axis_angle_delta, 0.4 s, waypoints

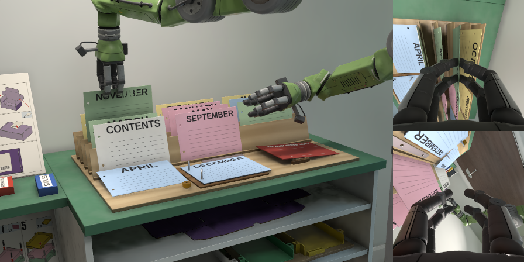R 451 110 986, -1 99 -13, -85 6 52, 21, tips 18 -18 146, 18 18 146, -18 18 147, -18 -18 146. L 631 460 1033, 16 0 -99, 99 1 16, 0, tips 18 5 145, 18 -6 145, -18 -5 145, -18 5 145. Base. Camera -650 799 1257, 88 -41 -25, -43 -90 -3

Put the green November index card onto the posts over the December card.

right position: 0.2 -0.1 0.4; rotation: 0.00 -0.99 0.11 12.8; thumb: 0.0 0.1 0.0; index: 0.0 0.0 0.0; middle: 0.0 0.0 0.0; ring: 0.0 0.0 0.0
left position: -2.2 -2.3 8.0; rotation: 0.79 0.52 0.32 0.1; thumb: 0.0 -3.1 -2.2; index: 0.0 4.2 -3.4; middle: 0.0 4.1 -3.4; ring: 0.0 -4.1 -3.3
base: 0.0 0.0 0.0
